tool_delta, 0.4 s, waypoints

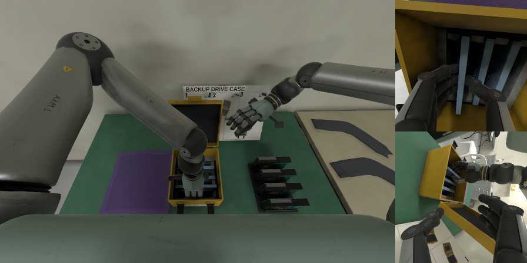R 150 447 318, -76 49 -44, -42 -87 -25, 67, tips 0 -43 145, 23 42 147, 0 41 147, -23 41 147. L -14 613 150, 1 100 -6, -1 6 100, 7, tips 0 14 144, 23 -11 146, 0 -11 146, -23 -11 146. Base. Head 0 55. Camera 1504, 0 82 57, 100 0 0

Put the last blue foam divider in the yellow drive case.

R500500500500500500499t500500500i500500500m500500500r500500500 L501501526500498500493t500492497i500504498m500505498r500506498 B500500500
